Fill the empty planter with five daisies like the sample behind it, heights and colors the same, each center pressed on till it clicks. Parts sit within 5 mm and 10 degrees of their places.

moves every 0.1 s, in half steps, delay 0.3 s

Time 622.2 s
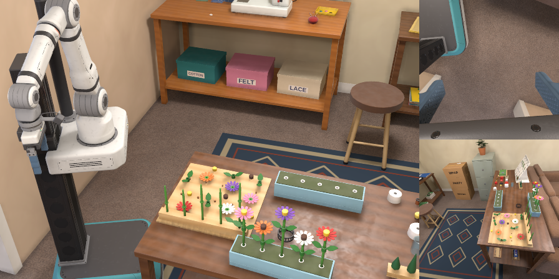C536 R359744560499600499510499400110e372658648

hold
B500500504
B500500514
B500500530
R502500501 B500500548
R503500500 B500499565
R503500500 B500499580
B500498592
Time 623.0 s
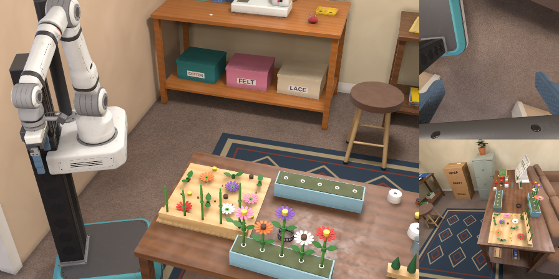C536 R363744561500600499514499401110e373658649

R502500501 B499498602
B499496607
B499496608
R500500500 B501495605
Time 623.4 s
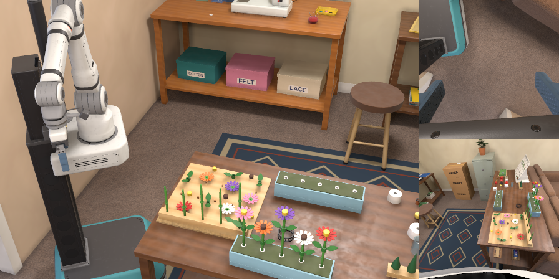C536 R382744564500600499531499405110e376658652

B500492596
B499491582
B499492571
R502498504 B500491555
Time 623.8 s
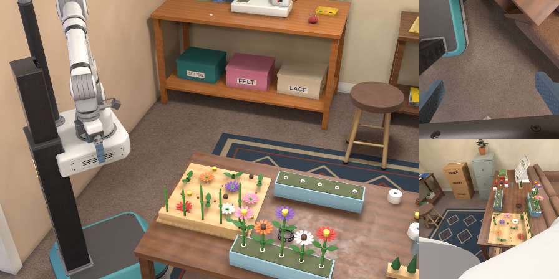C536 R403744572500600499551499414110e378658657

B501490537
R501502496 B506489528
B514489530
B524489540
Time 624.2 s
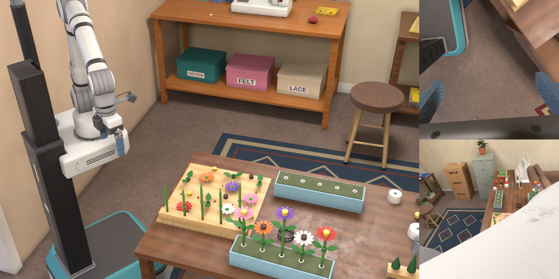C536 R412744577500600499560499420110e378658659

B534491559
B543493578
R505500504 B552494594
R505500506 B558495604
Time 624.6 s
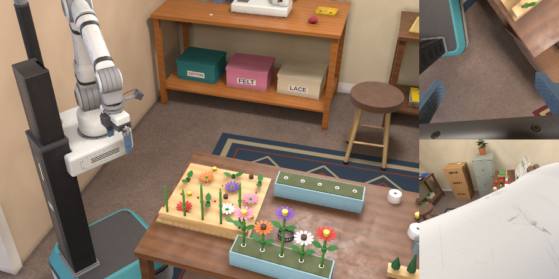C536 R421744583500600499562499422110e385658664

B561495609
B561495612
R503500502500498500500 B557495611
B550495605
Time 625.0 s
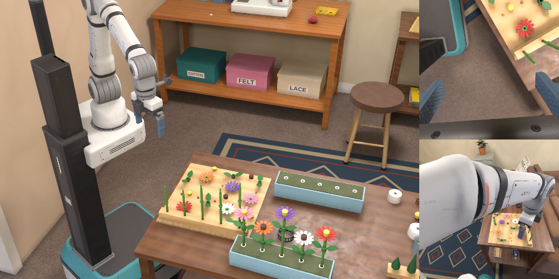C536 R447744607500600499572499431110e399658682

R501502496500500500500 B540494593
B530496579
R497500500 B518497563
B508497546
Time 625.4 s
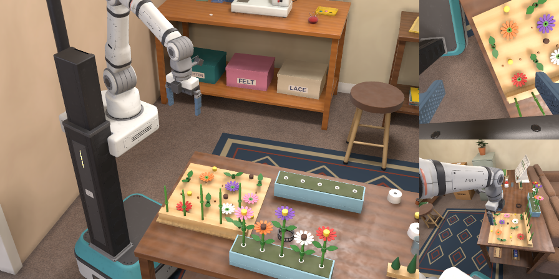C536 R472744635500600499583499444110e413658701

R499502492 B506499523
R498500496 B510499504
B516499493
B521499483
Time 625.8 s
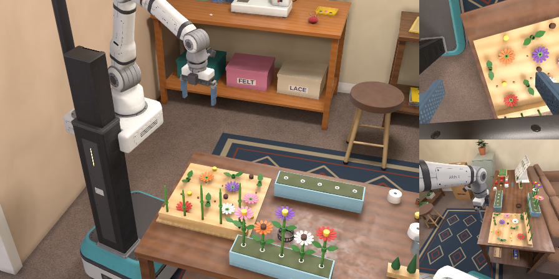C536 R480744645500600499588499452110e416658706

B525499474
R498500499500502500500 B530499466
B534499459
B538499453
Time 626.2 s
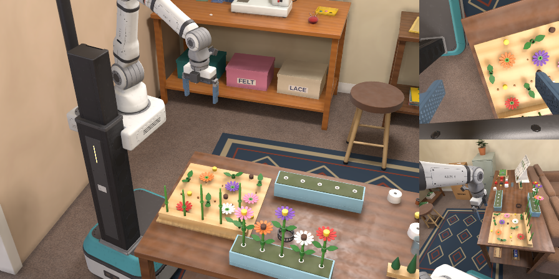C536 R482744649501600499585499448110e420658712

B542500446
B546499440
R504502498 B549500434
R501502498 B552500428
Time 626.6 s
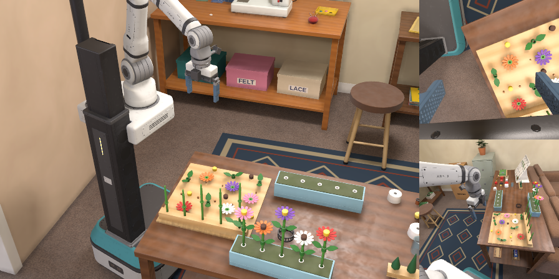C536 R484744653501600499578499438110e429658722

B555499419
B558498410
B559497405
B561496398
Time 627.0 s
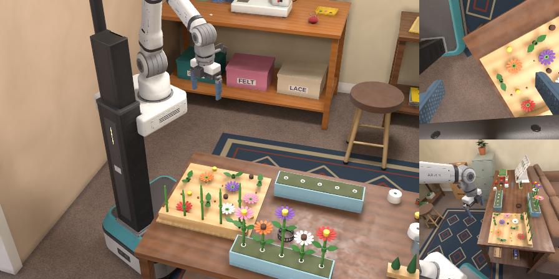C536 R488744658500600499570499429110e443658734

R500500497 B564494393
B564494394
B564495393
B566492390
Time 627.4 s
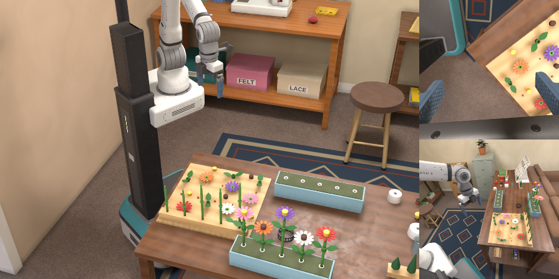C536 R492744663500600499556499417110e461658746

B566490392
B566492395
B567493396
B566492396
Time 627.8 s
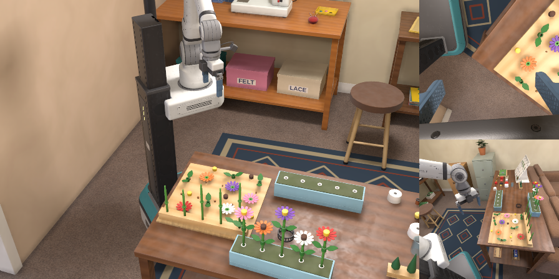C536 R494744665500600499538499407110e482658753

B563492399
B559494405
B554493409
B552490414
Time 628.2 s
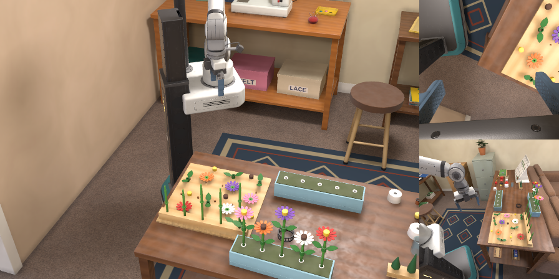C536 R499744668499600499518499402110e505658757

B547492424
B542493431
R494498505 B541490440
B538491452
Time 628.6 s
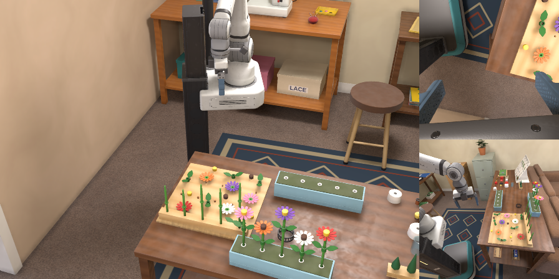C536 R500745671499600500498500400110e523658757

B532494464
B527494471
R500500500 B523493481
B518494488
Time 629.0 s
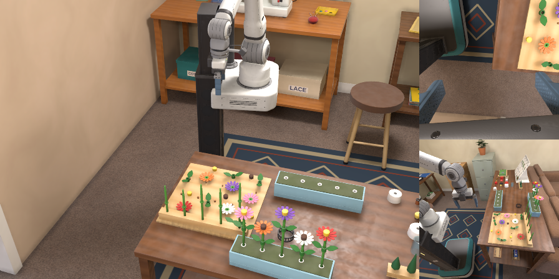C536 R499744673499600499482499402110e535658754

R500500503 B513494490
B508494493
hold
hold
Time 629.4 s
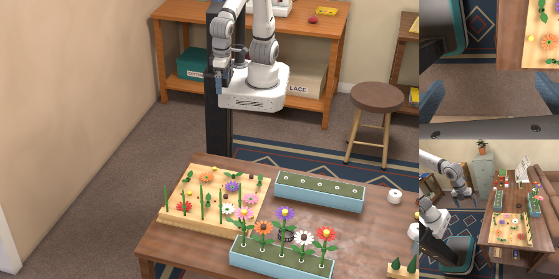C536 R502744673499600499477499403110e543658752

hold
hold
hold
B500500498
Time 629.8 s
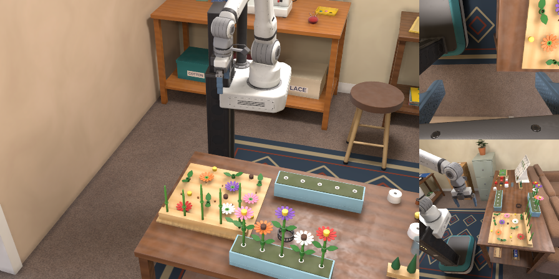C536 R503744673499600499477499403110e543658752

B502500494
B504500486
B505500477
B507500468
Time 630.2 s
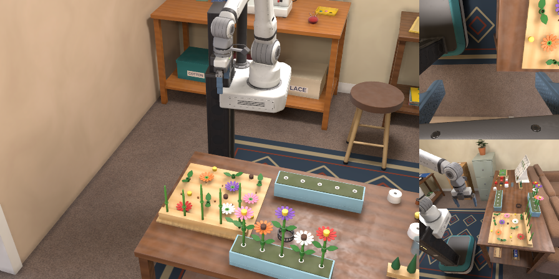C536 R503744673499600499477499403110e544658752

B509500458
R500500500 B511500448
B514501440
R499500502 B516501432
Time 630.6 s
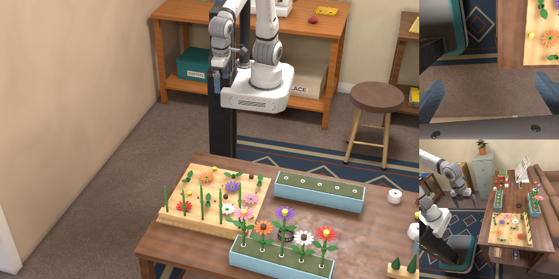C536 R500744674499600499471499404110e545658750

B517502423
R497502500 B517502415
B518502405
B520502398
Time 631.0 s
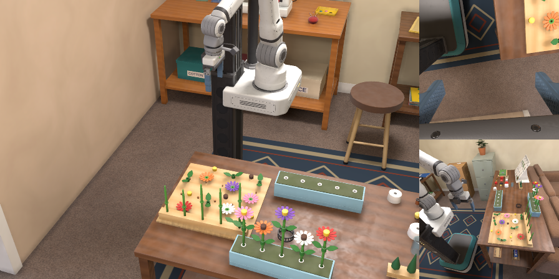C536 R492744678499600500457499410110e548658747

B521502389
B522503381
R499500504500502500500 B523502371
B524502363
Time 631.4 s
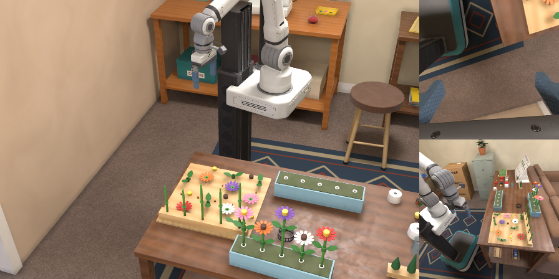C536 R483744684499600500443499418110e550658742

B523503359
B523503354
B527499350
B525504357
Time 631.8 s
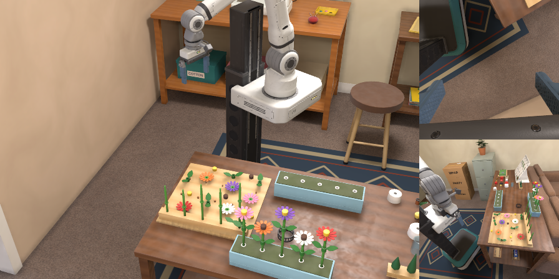C536 R474744695499600500426499432110e551658738

B523507361
B525502358
B525503360
B521509371
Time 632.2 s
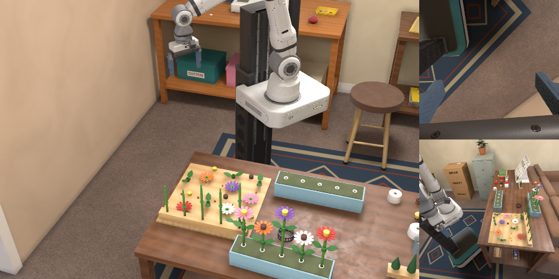C536 R464744715499600500409499458110e551658732

B522506372
B523504374
B520509386
B519509390
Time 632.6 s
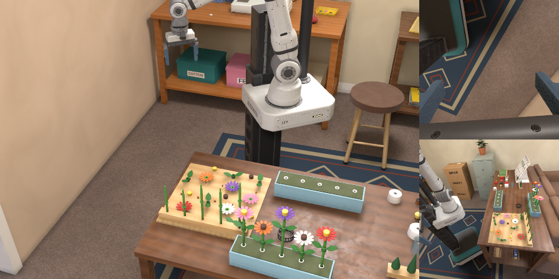C536 R460744730499600500402499478110e548658727

B520506394
R487506487 B516510403
R503500502 B514512415
B515509425
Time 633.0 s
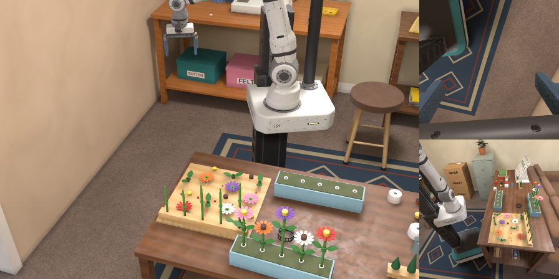C536 R458744742499600501400499497110e545658724

R492504491 B514510434
B511513445
B509512453
R498500499500498500500 B507512463
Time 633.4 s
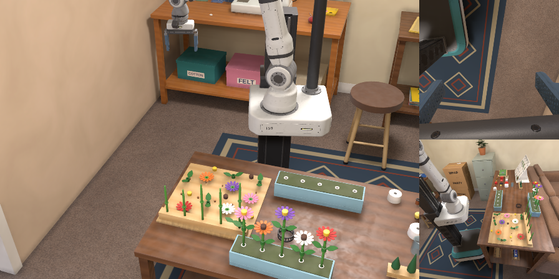C536 R460745753500600501401500511110e544658723

hold
hold
R502500501
hold
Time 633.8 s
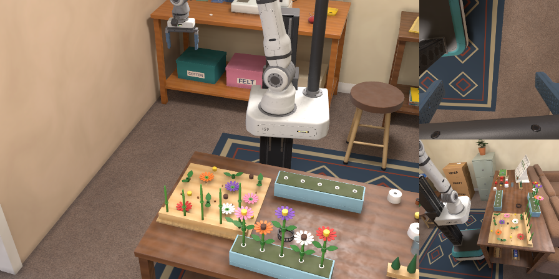C536 R462744759500600501401499517110e543658723

hold
hold
hold
hold
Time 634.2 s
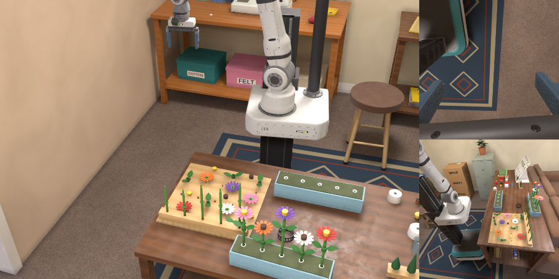C536 R462744760499600501402499518110e543658723

hold
hold
R497502478500500500460 B500500500
R496502452500500500460
R495504421500498500460
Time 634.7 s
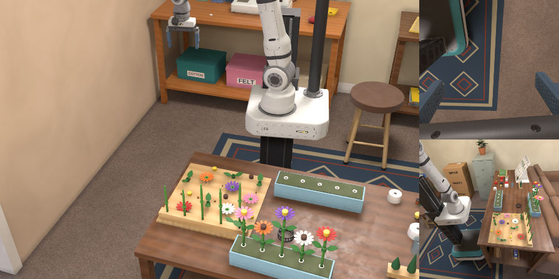C536 R462744760499600501402499518110e543658723

R492504398500498500460
R490506384500498500460
R490506384500498500460
R490506384498498499460
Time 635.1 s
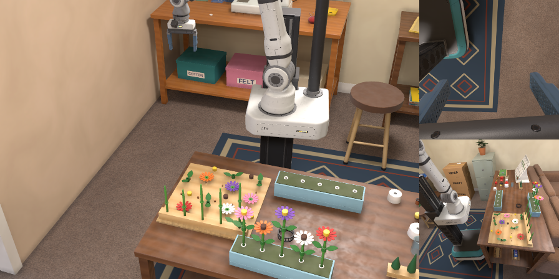C536 R461745748499600501402499518088e545658720

R490506384498498499460
R490506384498500499465
R490506384499500502500
R490506384499498502500
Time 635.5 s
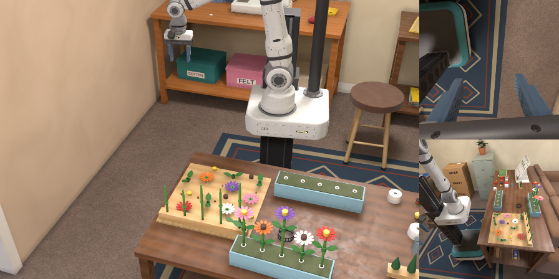C536 R459746721500600501401500516047e546657715

R490506384
R489506383498498499500
R489506383
R490508384
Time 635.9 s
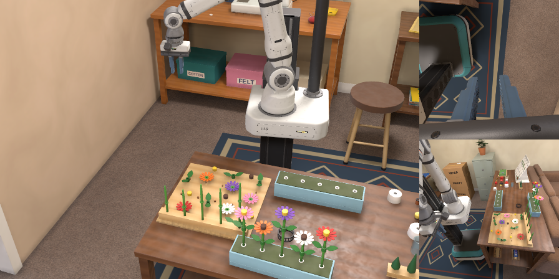C536 R457747700499600501401499515021e543658711

R490506384
R490506384499498502500
R489508383
R490508384498498499500
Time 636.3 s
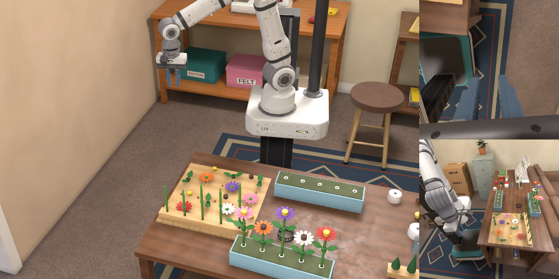C536 R455749677500600501401500515021e536660704

R489508386498498499500
R490512391
R491518400
R494522425498498499500
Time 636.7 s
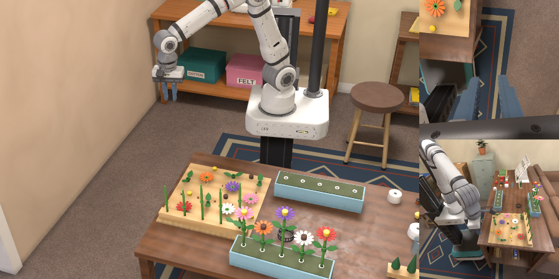C536 R453750653500600501401500513021e528664694

R497522455
R499518479
R500514493
R500508497
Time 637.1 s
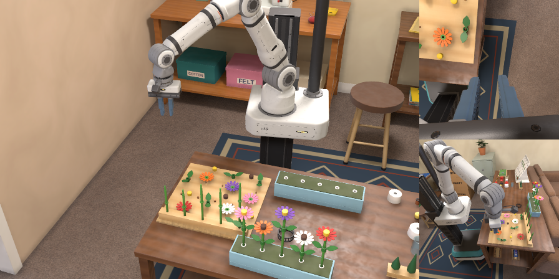C536 R451753634501600501401501512021e522669685

hold
hold
hold
R501508483
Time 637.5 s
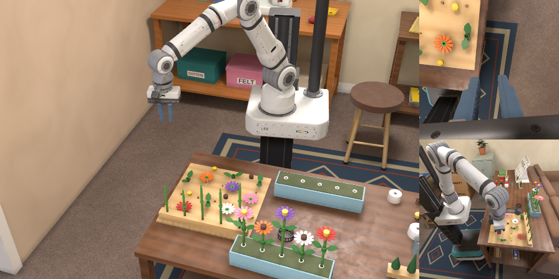C536 R451756632501600500401501512021e521670684

R500516460
R501526430502498501500
R501532410
R501534400500498500500
